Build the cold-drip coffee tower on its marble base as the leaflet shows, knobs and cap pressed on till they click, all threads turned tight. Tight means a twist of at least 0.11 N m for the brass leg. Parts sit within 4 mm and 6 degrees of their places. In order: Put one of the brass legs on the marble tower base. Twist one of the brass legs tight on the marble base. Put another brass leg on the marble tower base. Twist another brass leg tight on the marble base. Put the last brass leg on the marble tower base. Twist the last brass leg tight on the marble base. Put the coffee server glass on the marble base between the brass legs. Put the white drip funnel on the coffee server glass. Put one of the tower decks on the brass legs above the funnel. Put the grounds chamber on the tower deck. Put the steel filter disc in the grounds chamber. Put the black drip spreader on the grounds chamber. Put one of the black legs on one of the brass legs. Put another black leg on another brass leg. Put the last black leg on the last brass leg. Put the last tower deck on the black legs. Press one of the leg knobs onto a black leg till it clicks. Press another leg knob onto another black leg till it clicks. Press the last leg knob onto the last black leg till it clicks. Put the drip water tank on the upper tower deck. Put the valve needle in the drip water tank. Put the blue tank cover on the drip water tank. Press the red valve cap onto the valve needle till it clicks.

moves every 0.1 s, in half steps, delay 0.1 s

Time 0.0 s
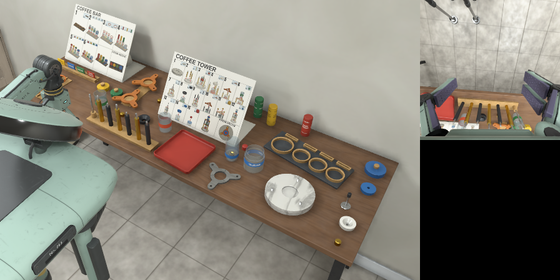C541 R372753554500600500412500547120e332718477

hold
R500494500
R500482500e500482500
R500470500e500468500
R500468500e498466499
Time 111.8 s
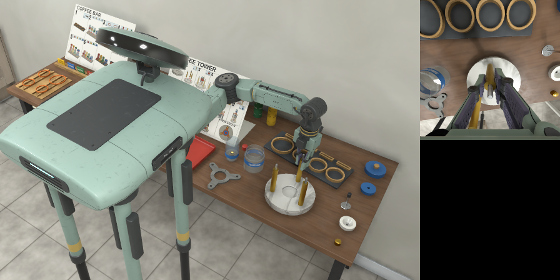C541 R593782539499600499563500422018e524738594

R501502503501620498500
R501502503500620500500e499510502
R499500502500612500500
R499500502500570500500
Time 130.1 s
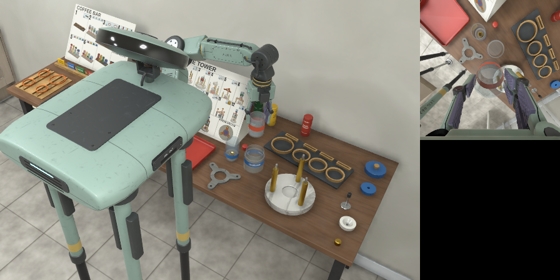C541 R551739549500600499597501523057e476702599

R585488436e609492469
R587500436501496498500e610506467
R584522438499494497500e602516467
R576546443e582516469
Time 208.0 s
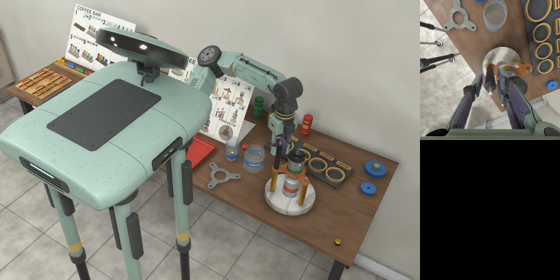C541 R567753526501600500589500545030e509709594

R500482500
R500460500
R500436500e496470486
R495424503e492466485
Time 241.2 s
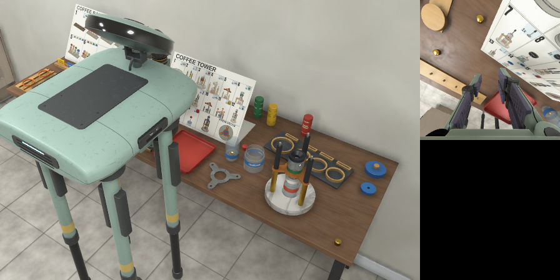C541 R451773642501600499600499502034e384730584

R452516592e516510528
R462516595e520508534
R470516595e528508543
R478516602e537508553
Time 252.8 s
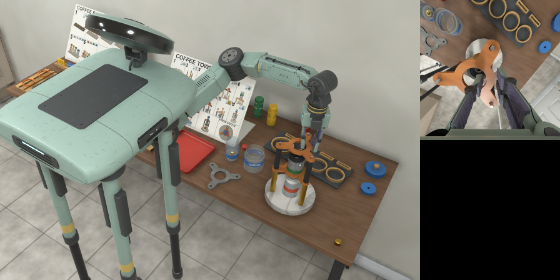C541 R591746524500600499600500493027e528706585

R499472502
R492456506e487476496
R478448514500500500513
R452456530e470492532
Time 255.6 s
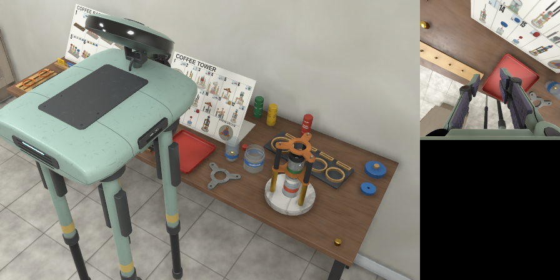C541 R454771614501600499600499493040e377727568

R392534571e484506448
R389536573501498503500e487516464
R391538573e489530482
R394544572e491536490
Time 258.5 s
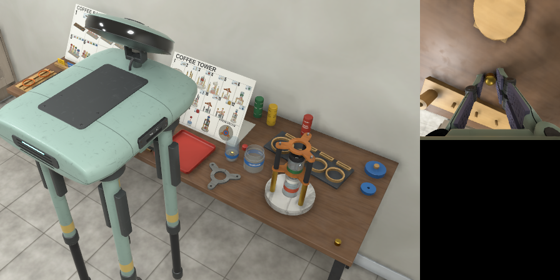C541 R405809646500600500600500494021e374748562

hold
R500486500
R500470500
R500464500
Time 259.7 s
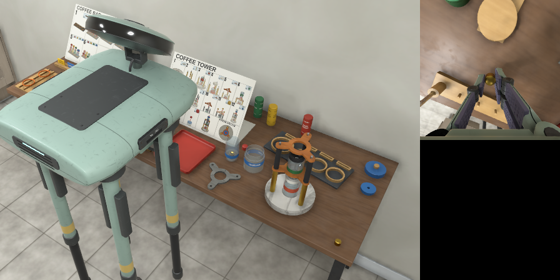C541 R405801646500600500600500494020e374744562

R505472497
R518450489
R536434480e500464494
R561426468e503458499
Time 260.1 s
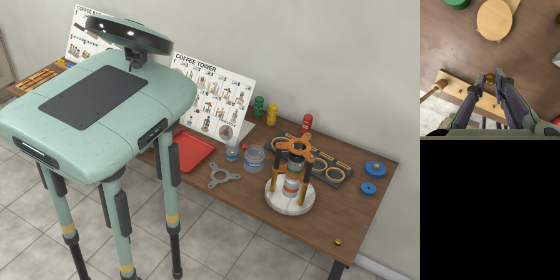C541 R408794645500600500600500494020e374739561

R582428456e504456499
R595438450e507460504
R603446446e507468511
R605454445e512466521
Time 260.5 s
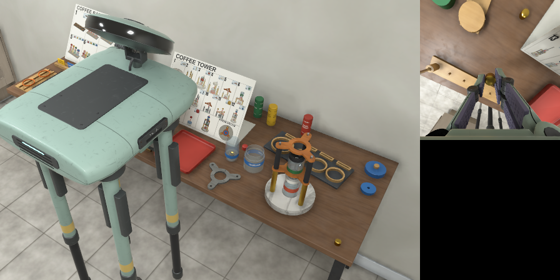C541 R426779635499600500600501494020e375730562

R608458443e516464528
R610460442e520460534
R610462444e525456540
R610462442e533450547
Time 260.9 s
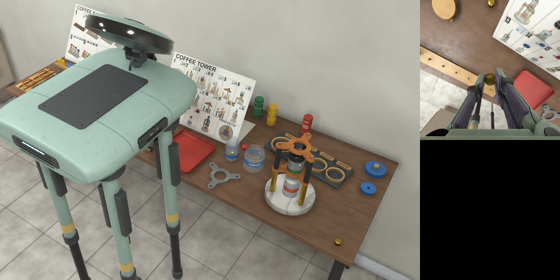C541 R449770623499600500600501494020e380721569

R608462441e540448551
R608462441e547446554
R607462439e552470572
R606460434e562482586
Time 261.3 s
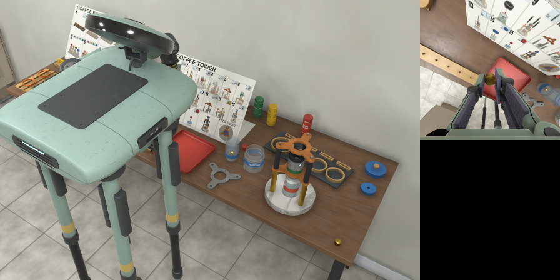C541 R469763612499600500600501494020e387712577

R604460434e572480587
R604460429e588480591
R603460425e604486594
R601460424e621496598
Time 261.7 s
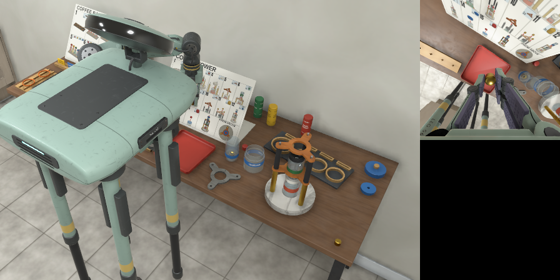C541 R494753595499600500600501494020e408706601

R598462423e631496586
R597460419e643488569
R591460417e654492556
R589462416e658494538
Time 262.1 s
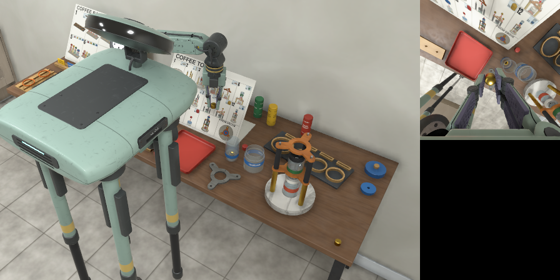C541 R514744578499600500600501494020e439703616

R591462412e663488519
R588462414e656488500
R589460412e657492485
R588462414e647490469
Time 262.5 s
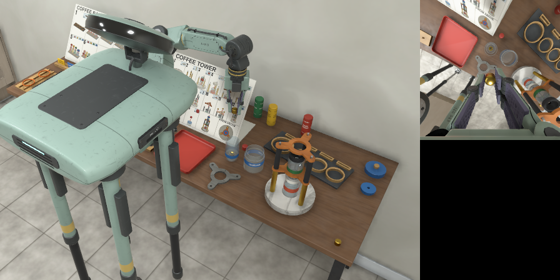C541 R533736560499600500600501494020e474701616

R589464412e638488453
R589472412e627490443
R586480415e618498438
R579494423
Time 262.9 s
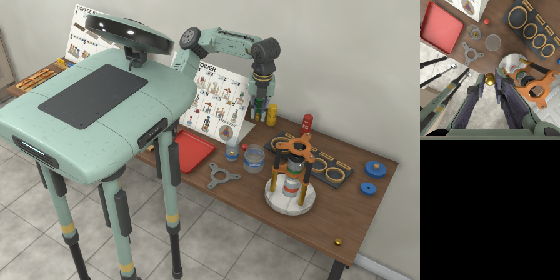C541 R552729540499600500600501494020e502699604

R569508432
R550526451
R533536471e537522485
R516534489e525532500
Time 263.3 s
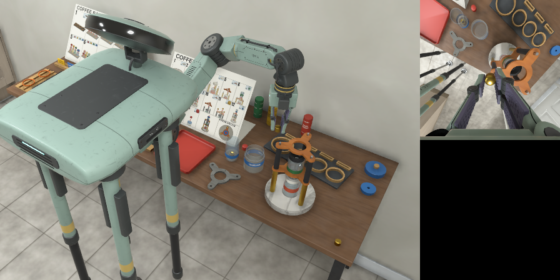C541 R565732527499600500600501494020e515700596

R508526496e519532506
R503516499
R500508500
R499504502
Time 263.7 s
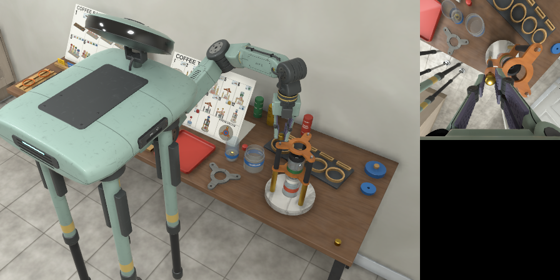C541 R567736526500600499600500494020e517704596

hold
hold
hold
R500502500
R501506498
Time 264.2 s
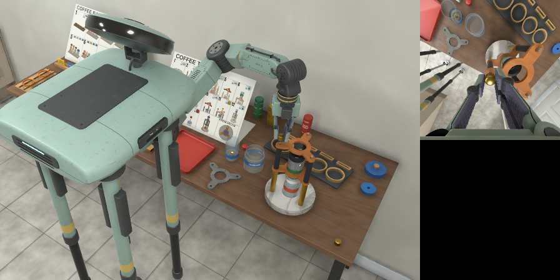C541 R567737526500600500600500494020e517705597

R501508498
R500508500
R500508500
R500508500
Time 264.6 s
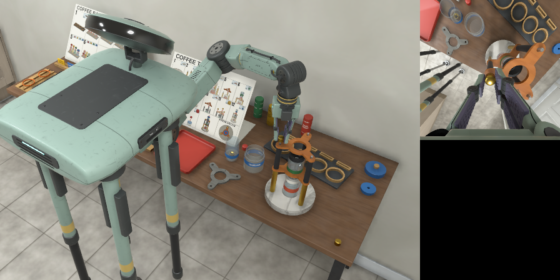C541 R567739526500600500600500494020e518705597

R500510500
R500510500
R498508499
R500508500
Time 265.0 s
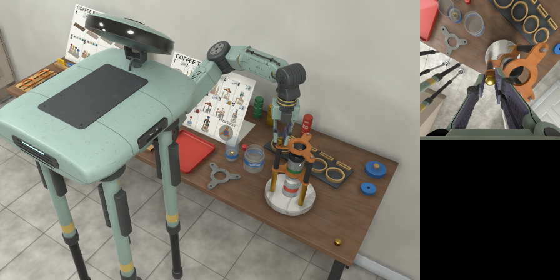C541 R567741526500600500600500494020e518706597

R500510500
R500510500
R500508500
R500508500
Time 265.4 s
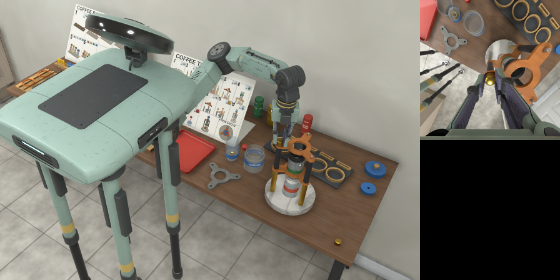C541 R567743526500600499600500494020e518707598

R500512500
R500516500
R500518500
hold
R501514503
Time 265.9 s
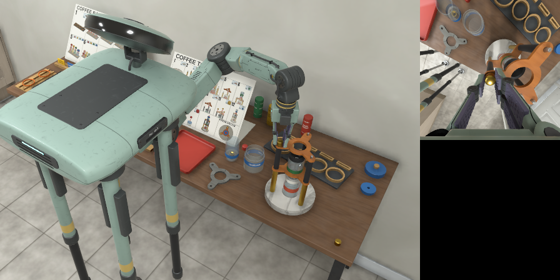C541 R566743526501600499600499494020e518708598

R501510503
R501506503
R501502503
R500500500
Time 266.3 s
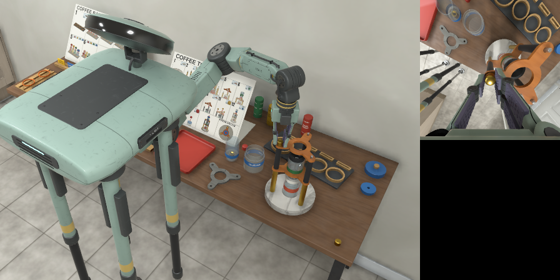C541 R567743526500600499600500494020e518708598

R500500500
hold
hold
R500502500501500498512
hold
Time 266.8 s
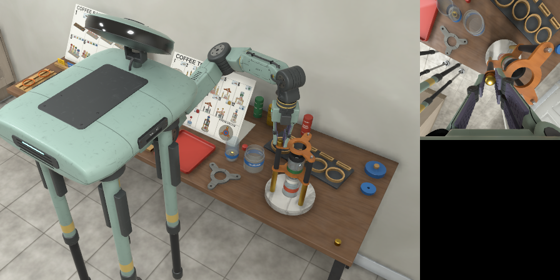C541 R566743526500600499600500494020e518708598

hold
hold
hold
R500498500
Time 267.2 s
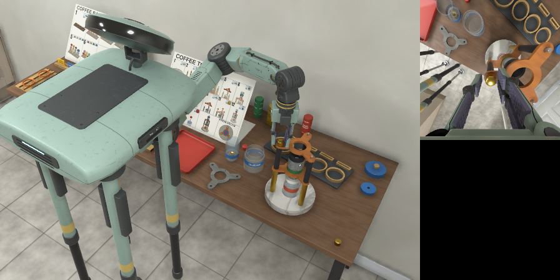C541 R567743526501600500600499494032e518708598

R500492500e496492499
R500480500e496486494
R499462504e494480494
R493444508e490476492
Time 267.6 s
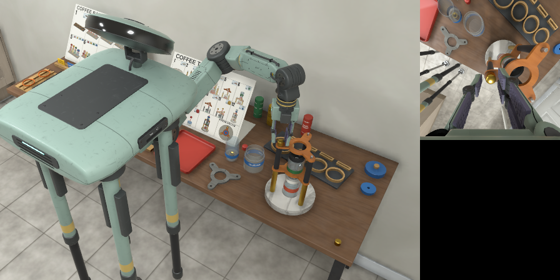C541 R567739526501600500600499494032e517705597

R480440523500496500500e477476505
R463448547500492500500e458484524
R443462569500490500508e436494546
R428478588499486502500e418506563
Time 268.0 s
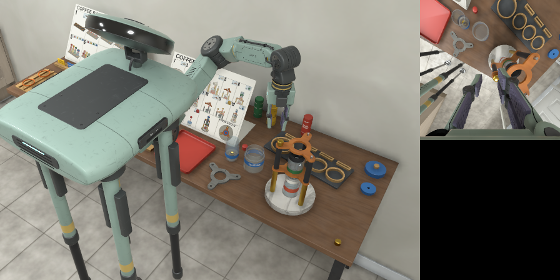C541 R561728533501600500600499498032e512702599

R420490600499482502500e407518570
R414502606499480502500e396530571
R414510606501480503500e375518559
R415514602501478503500e363512545
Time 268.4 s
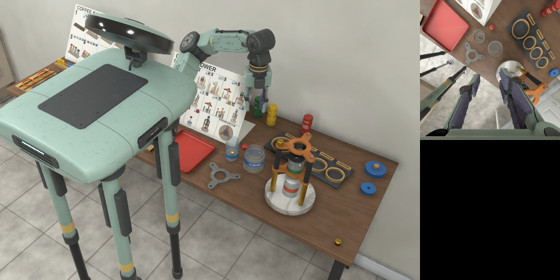C541 R543727555501600499599499511040e492706614

R413514604501476503500e348508531
R414514606499476502500e348512519
R416514605499476502500e346508501
R417516603501476503500e342500481
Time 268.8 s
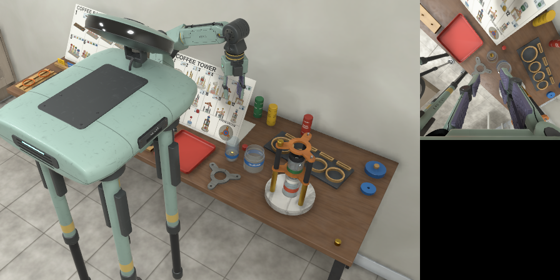C541 R523730580501600499595499530040e452709621

R415516602501474503500e355502468
R414514604501474503500e363502456
R416514605502476501500e376496443
R414514606502474501500e388494437
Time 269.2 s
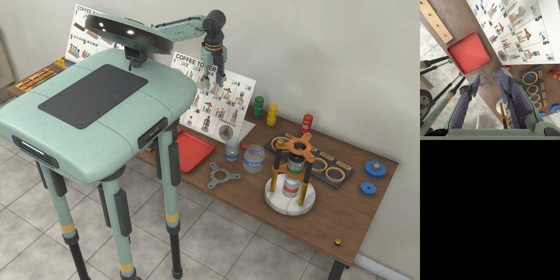C541 R507733599501600499589500545040e429709616

R415514602502474501500e412498443
R414516606501474503500e429508453
R416516607501476503500e442500453
R416516607502476501500e455500459
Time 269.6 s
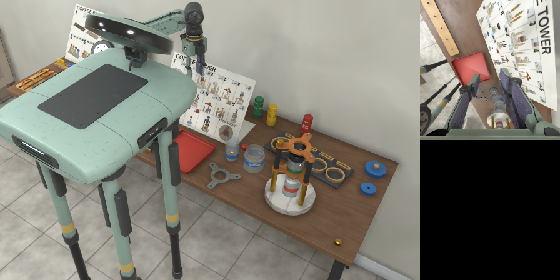C541 R489736621500600499579500561040e409710604

R414514604502476501500e466512476
R414516604502478501500e475518485
R419522604502480501500e484496480
R419530604502480501500e490496486
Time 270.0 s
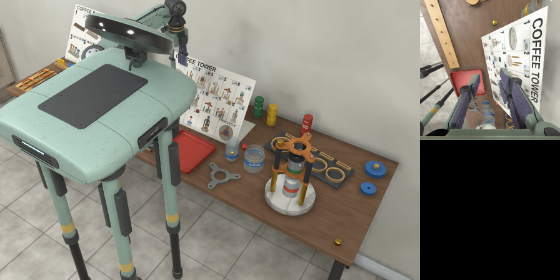C541 R468740646501600499566500575040e400711597

R420546600502480501500e493514502
R428566590502482501500e492534512
R438586578501488503500e491546514
R451604566504492501500e489554513
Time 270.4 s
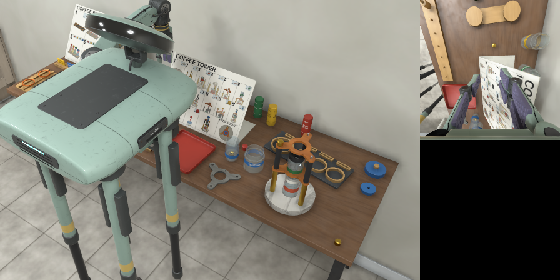C541 R454750664501600498557501582040e399715597

R464616549e486560510
R477628532e485564508
R487630519e484564503
R497624508e487564502
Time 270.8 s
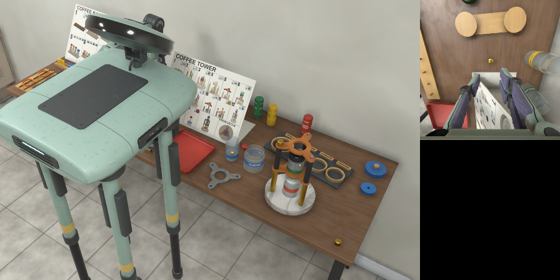C541 R446779673501600499555500584040e395731599

R504604501e491554501
R504590499e494544500
R502562501e496528499
R500538500
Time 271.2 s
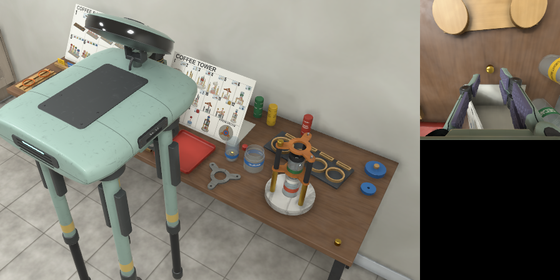C541 R446797673501600500555500584040e394739600

R501522498500500500500
R500512500
R500506500
hold
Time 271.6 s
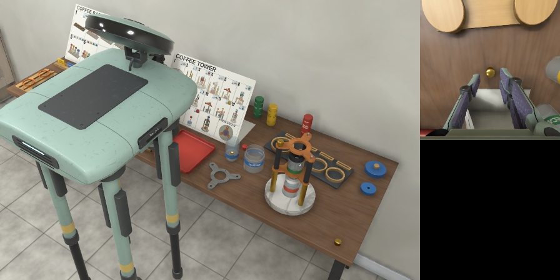C541 R446801673501600500555500584040e394742600

hold
hold
R500508500
R499516502
R497526501
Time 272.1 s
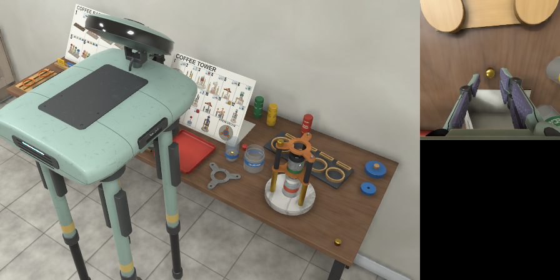C541 R446803673501600500555500584040e394743600

R497532501
R500526500
R500516500500500500469
R500510500
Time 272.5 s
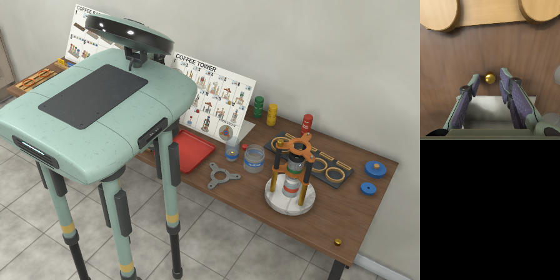C541 R446808673501600500555500584040e394746600

R500506500
hold
hold
hold
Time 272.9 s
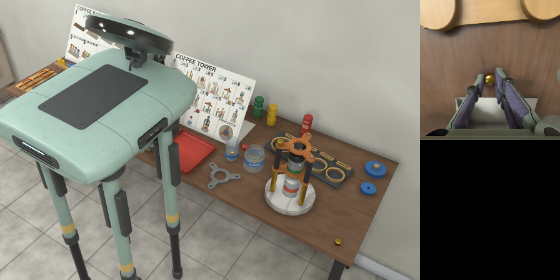C541 R446809673501600500555500584021e394746600

hold
hold
R500486500
R500470500
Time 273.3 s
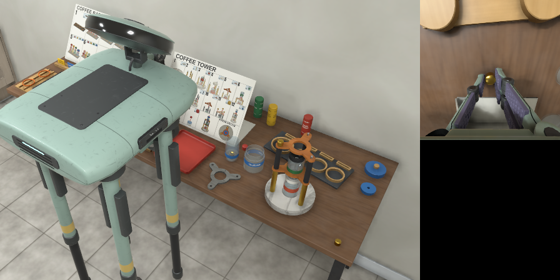C541 R446809673501600499555500584020e394746600

R500464500e499474497
R500468500
R499480502
R500492500
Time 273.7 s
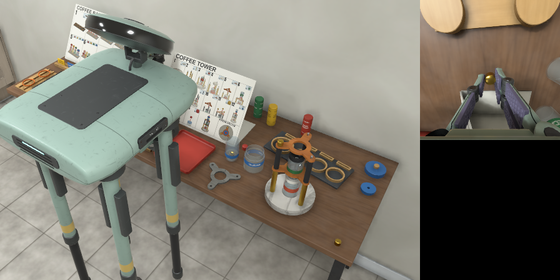C541 R446802673501600500555500584020e394742600

hold
R500500500
R500498500
R500490500
R497478497
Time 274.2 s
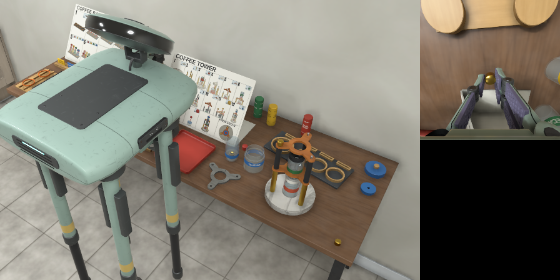C541 R446801673501600500555500584020e394742600

R486468485
R474464470
R464468456
R462478445e464486450
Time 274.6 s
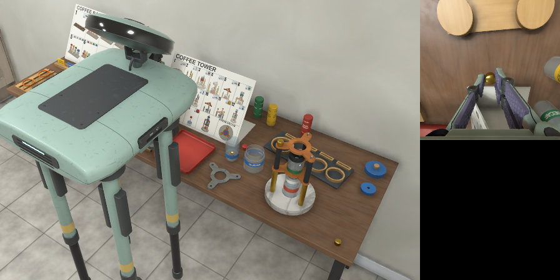C541 R442794669501600500555500584020e389739594

R474484439e467484449
R494486437
R520486435
R537486432
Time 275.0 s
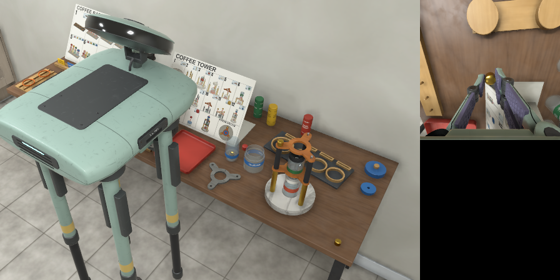C541 R438791657501600500555499584020e384737585

R542488444e494490487
R540490456e501488498
R530494472498498499500
R520496485
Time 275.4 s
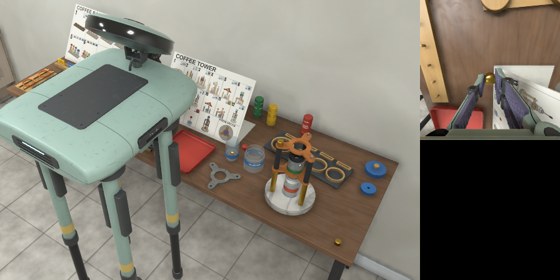C541 R446788645500600500555500584020e382735582

R508498494500500500500
hold
hold
B499499500
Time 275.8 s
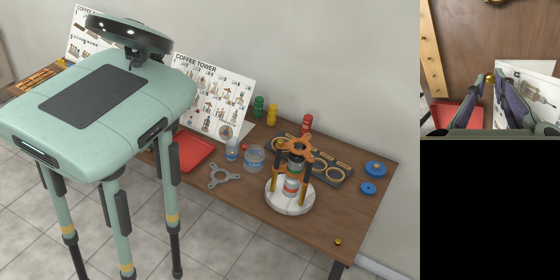C541 R449788643500600500554500584020e382735582

B493497500
B481493500
B468488499
R499496496 B456483499
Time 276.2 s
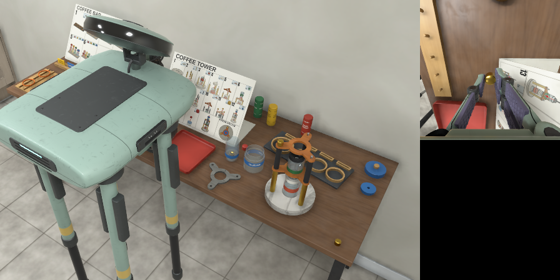C541 R447788636500600499554500584020e381735575

B449480499
B443478499
B443478499
B445479499
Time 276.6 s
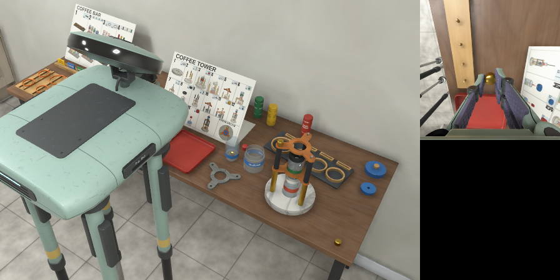C541 R442788611500600500555500584020e376735550

B452482499
B461485500
B473490500
B487495500
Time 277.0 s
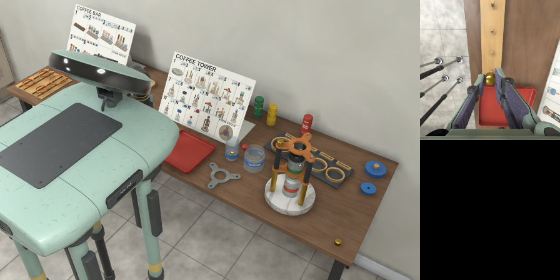C541 R438788592500600500555499584020e372735532

hold
hold
hold
hold
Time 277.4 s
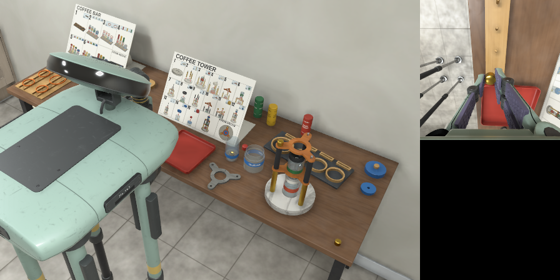C541 R438788592500600500555500584020e372735531

hold
hold
R505488497
R513474492
